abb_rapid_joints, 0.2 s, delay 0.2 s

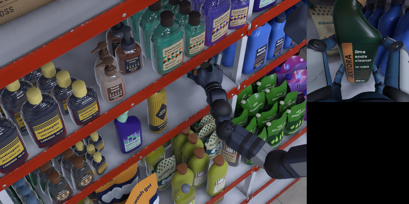R joints -14 25 78 41 -12 126, 651 -51 1255, 90 -43 -3, -32 -63 -71, 112, tips 0 -65 147, 61 5 147, 3 63 148, -61 -2 147. Torso joints 601. Base. Camera -199 760 2628, 47 -33 -82, -61 -79 -4
MoveAbsJ [-14.2,25.4,78.0,40.9,-11.8,126.1], vmax, fine, tool0;
g_MoveTo 112.1;
Set_thumb [0.0,-65.2,147.1];
Set_index [60.6,5.0,146.9];
Set_middle [3.2,62.9,147.5];
Set_ring [-61.2,-2.5,147.5];
Set_torso [601.4];
Set_base [0.0,0.0,0.0];

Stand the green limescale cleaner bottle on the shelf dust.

MoveAbsJ [-17.9,14.7,94.4,32.7,-17.5,124.6], vmax, fine, tool0;
g_MoveTo 97.1;
Set_thumb [1.0,-46.3,147.0];
Set_index [33.6,-16.1,142.9];
Set_middle [-14.7,34.8,143.5];
Set_ring [-34.2,16.2,143.5];
Set_base [0.0,-0.1,0.0];
